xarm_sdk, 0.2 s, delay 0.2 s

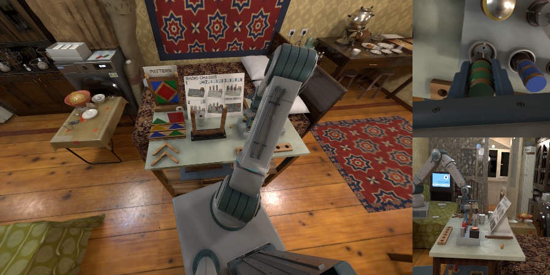R 458 -328 117, 1 0 -100, 6 -100 0, 28. Base. Camera -7 126 767, 56 -19 -81, -33 -95 0
arm.set_servo_cartesian([458.3, -328.0, 116.6, -179.8, -0.3, 3.3])
arm.set_gripper_position(214)
base.move(0.0, 0.0, 0.0)

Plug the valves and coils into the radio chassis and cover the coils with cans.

arm.set_servo_cartesian([458.4, -329.9, 103.3, -179.8, -0.3, 3.9])
arm.set_gripper_position(0)
base.move(-0.2, 0.0, 0.0)
